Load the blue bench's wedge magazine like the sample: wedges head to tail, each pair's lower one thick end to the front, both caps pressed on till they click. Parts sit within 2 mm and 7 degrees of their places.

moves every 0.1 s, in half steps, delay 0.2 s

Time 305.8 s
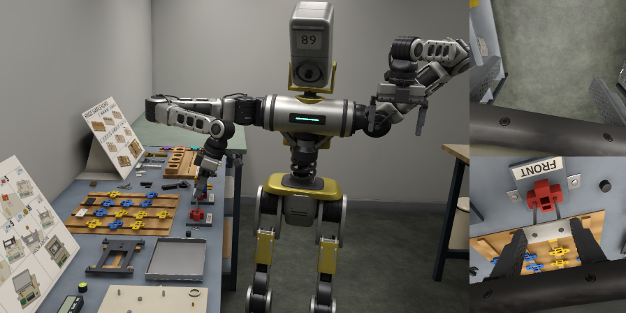C517 R477630556468595500501500400054e439573602 L610568524500600500598500479110e666519569

R500556500
R500548500e501506492
R500534500e501502494
R500516500
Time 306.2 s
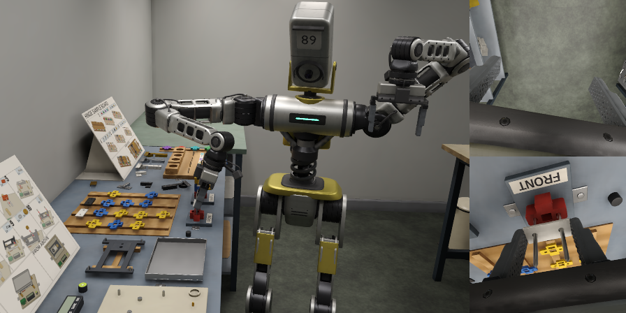C517 R477640556468595500501500400054e439576601 L611568524500600500598500479110e666519569

R500506500
hold
hold
R500504500500500500500
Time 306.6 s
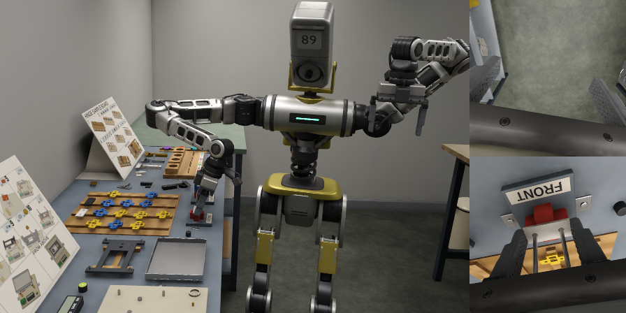C517 R477644556468595499501500400054e439577600 L611568524500600500598500479110e666519569

R500500500
hold
hold
hold
R500500500500500500510
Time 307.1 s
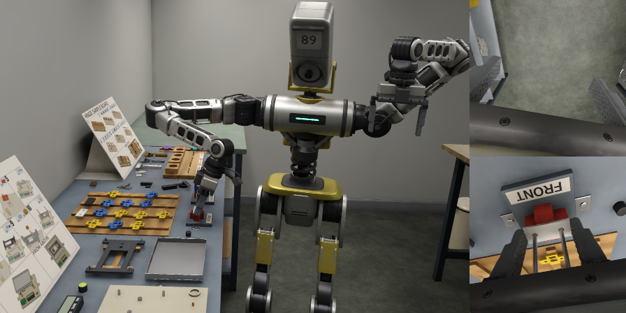C517 R477644556468595499501500400054e439577600 L611568524500600500598500479110e666519569

hold
hold
hold
R492498501
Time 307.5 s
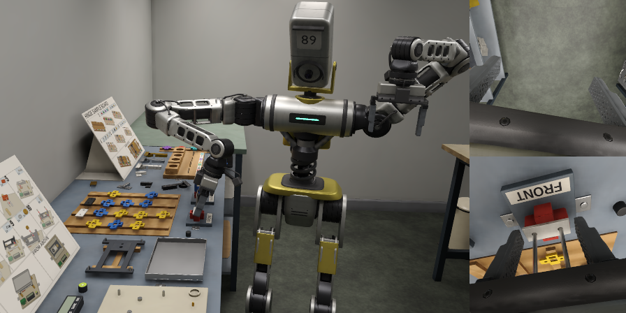C517 R477644556468595499501500400064e439577600 L611568524500600500598500479110e666519569

R476494501
R453488506500500498500
R429486517501498494500
R413488529500498488500
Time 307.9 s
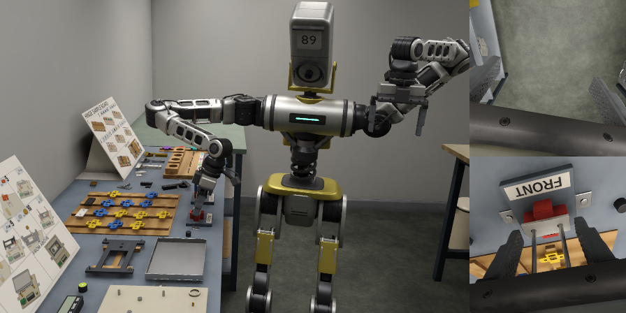C517 R475644556468595499501500400064e439576602 L611568524500600500598500479110e666519569

R408492540501498480500
R409498548501496476500
R413500551501494474500
R414504553501496476500
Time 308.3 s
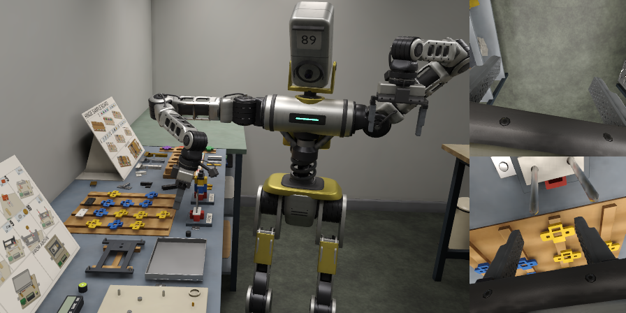C517 R457642562477597500502500400064e438575626 L610568524500600500598500479110e666519569

R418506554501496478500e528504566
R429506547500496482500e520508545
R447508533501498490500
R467508522503498496500
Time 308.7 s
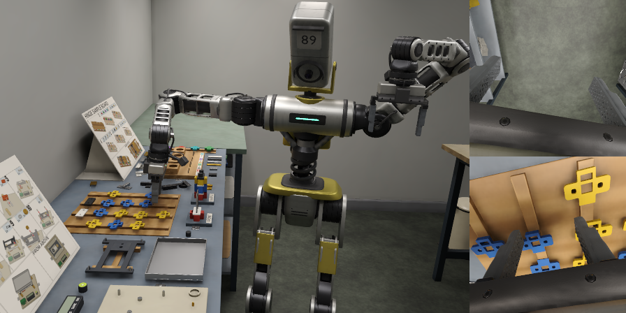C517 R439642574495600499505500400064e444574645 L611568524500600500598500479110e666519569

hold
R496500501
hold
hold
